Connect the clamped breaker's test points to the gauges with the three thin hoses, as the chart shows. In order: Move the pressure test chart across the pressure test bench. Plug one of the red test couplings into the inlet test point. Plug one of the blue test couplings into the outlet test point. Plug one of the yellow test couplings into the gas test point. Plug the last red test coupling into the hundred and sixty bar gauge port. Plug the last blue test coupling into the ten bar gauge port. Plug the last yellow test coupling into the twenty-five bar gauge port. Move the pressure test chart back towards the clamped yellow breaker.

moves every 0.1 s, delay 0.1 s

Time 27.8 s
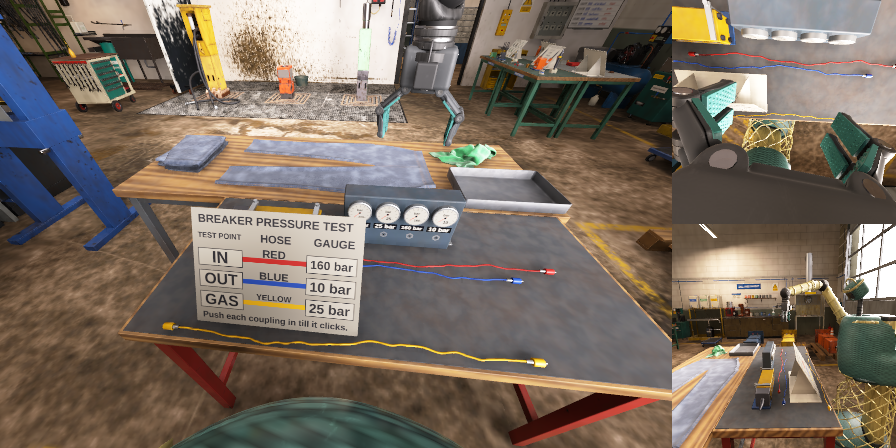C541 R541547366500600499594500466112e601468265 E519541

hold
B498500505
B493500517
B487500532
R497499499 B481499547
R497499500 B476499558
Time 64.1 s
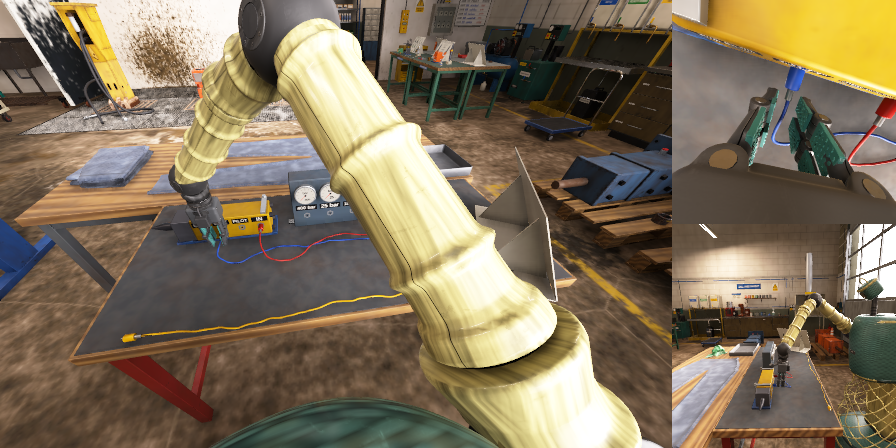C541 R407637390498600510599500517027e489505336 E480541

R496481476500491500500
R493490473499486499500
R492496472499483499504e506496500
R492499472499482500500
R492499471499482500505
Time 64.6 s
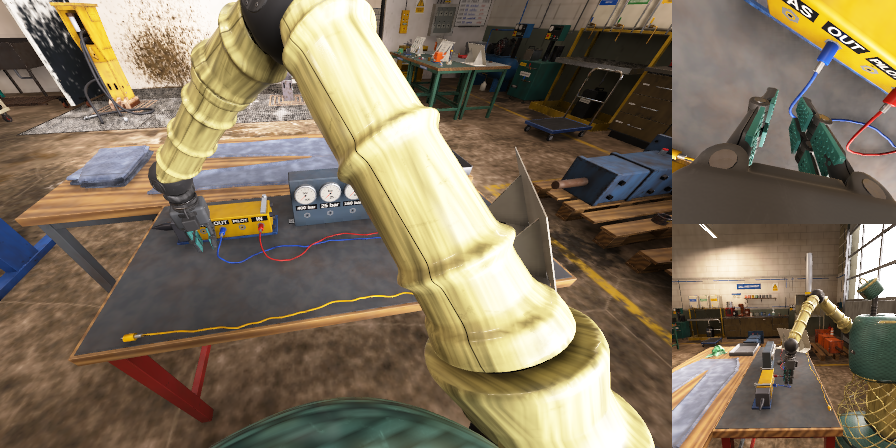C541 R404630376497600509592500539031e492498332 E480541

R491499471499482499500
R491500471499482499500
R492499472499482500500
R493499472499482500503
R492499472500482500500
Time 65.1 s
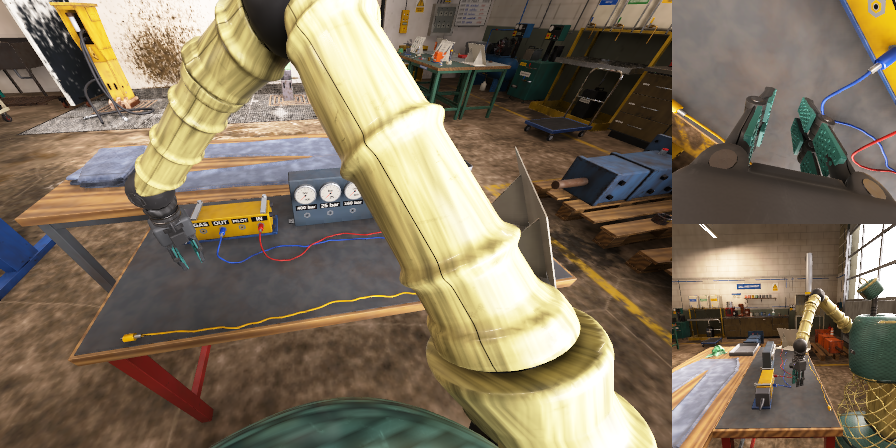C541 R400630361495600506573500568035e493497331 E480541

R491500471500482500500e500502502
R491500471499482499500
R492499472499482499504
R492499471499481500500
R492500470500481500500
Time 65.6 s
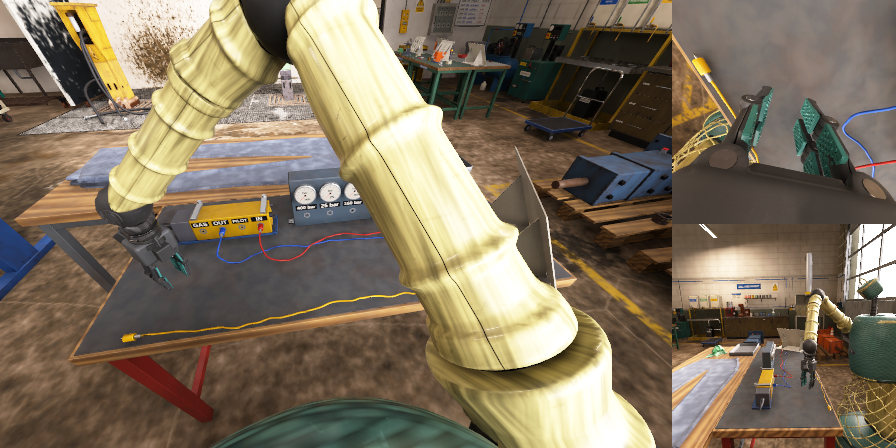C541 R395629345494600503545500589040e492497331 E480541

R492502472500482499500
R491504472499482499503
R491507472499482499500
R492509473500482500500e492510504
R492510473500482500500
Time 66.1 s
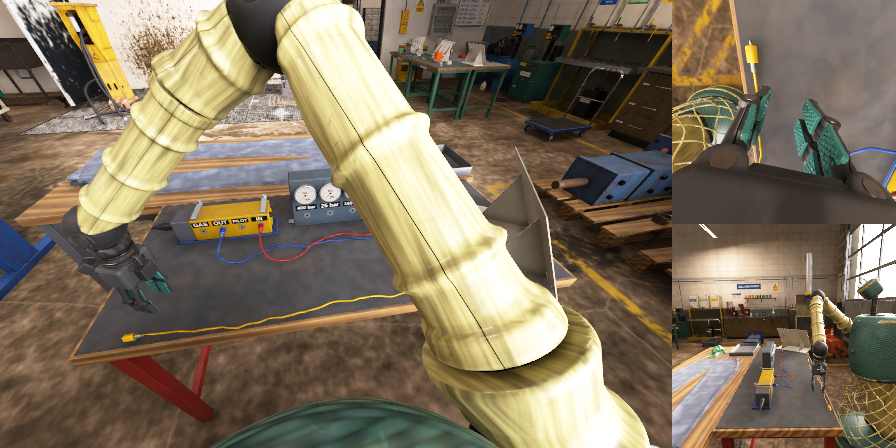C541 R390632329495600501511500599043e489500331 E480541

R493512475500483499503
R494513479500485499500
R495511483500487500500
R497507490499492500500
hold
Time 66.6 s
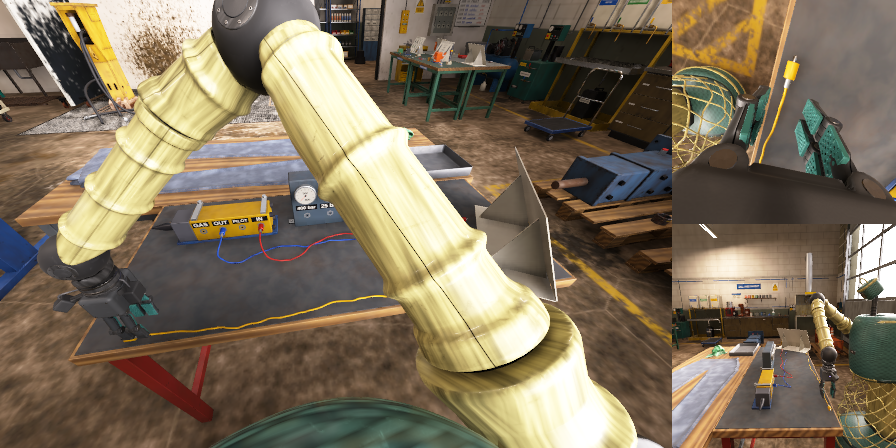C541 R387638318495600500482500598046e483505332 E480541

hold
hold
hold
hold
R498508501500499501482
R495516501501498501470
